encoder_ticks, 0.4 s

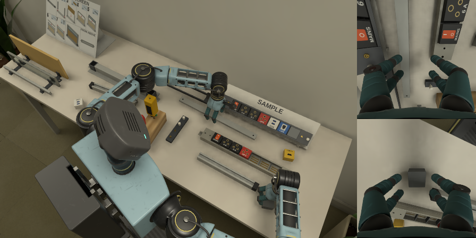R joints 79 74 -91 107 -97 80 88, 438 -349 782, 0 0 -100, -59 81 0, 57, tips 19 -37 131, 19 37 131, -19 37 131, -19 -36 131. L joints 87 18 -94 67 -90 85 -115, 558 79 812, -1 -1 -100, -96 -27 1, 55, tips 19 35 131, 19 -36 131, -19 -36 131, -19 35 131. Torso joints 590. Base. Camera -32 -372 1902, 34 42 -84, 74 -67 -3
2948,2890,1017,3271,948,2960,3051,57,19,-37,131,19,37,131,-19,37,131,-19,-36,131,3038,2250,983,2810,1021,3011,739,55,19,35,131,19,-36,131,-19,-36,131,-19,35,131,590,0,0,2048

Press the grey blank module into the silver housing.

2916,2872,1002,3251,927,2920,3061,47,19,-32,131,19,32,131,-19,32,131,-19,-31,131,3038,2250,983,2811,1021,3011,739,55,19,35,131,19,-36,131,-19,-36,131,-19,35,131,590,0,0,2048
